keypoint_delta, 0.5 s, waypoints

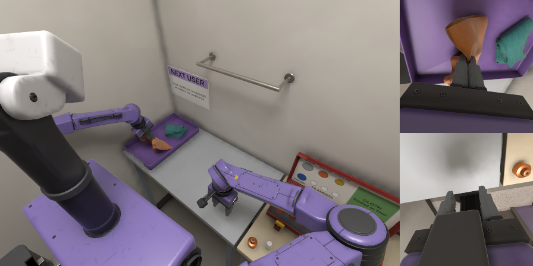R 34 736 381, 0 100 0, 74 0 -67, 47. L -310 743 786, 18 96 21, 65 -28 71, 6. Base. Camera 1638, -5 68 73, 100 7 0

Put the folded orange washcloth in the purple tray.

R500500500 L470560465515495516483508481 B500500500
